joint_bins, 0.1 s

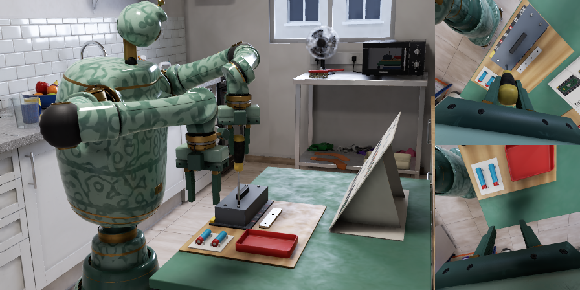R joints 115 73 -101 121 -120 110 -72, 417 -338 177, 0 1 -100, 99 -11 0, 50. L joints 120 0 -98 86 -99 99 162, 433 -73 224, -1 -1 -100, 95 33 -2, 29. Torso joints 275. Base. Camera 768 -1375 568, -28 93 -24, 96 28 -3

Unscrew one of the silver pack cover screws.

128 128 128 128 128 128 128 116 128 128 128 128 128 128 128 44 128 128 128 128
